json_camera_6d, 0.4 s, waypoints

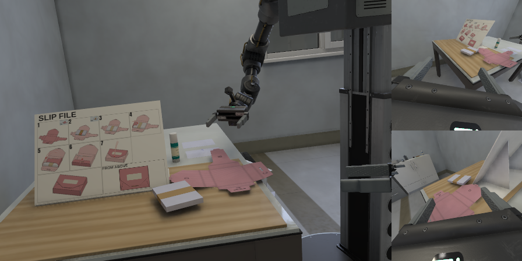R 101 -23 1244, -43 43 -79, -89 -4 46, 110. L 285 87 629, -88 10 47, 46 -9 88, 110. Base. Camera 432, -10 -97 -23
{"right": {"position": [0.101, -0.023, 1.244], "rotation": [-0.170, -0.900, -0.402, -0.885, -0.040, 0.463], "gripper": 0.110}, "left": {"position": [0.285, 0.087, 0.629], "rotation": [-0.132, -0.991, -0.036, 0.465, -0.094, 0.881], "gripper": 0.110}, "base": [0.000, 0.000, 0.000]}

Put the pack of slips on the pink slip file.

{"right": {"position": [0.107, 0.029, 1.256], "rotation": [-0.170, -0.900, -0.402, -0.885, -0.040, 0.463], "gripper": 0.110}, "left": {"position": [0.290, 0.139, 0.641], "rotation": [-0.132, -0.991, -0.036, 0.465, -0.094, 0.881], "gripper": 0.110}, "base": [0.000, 0.000, 0.000]}
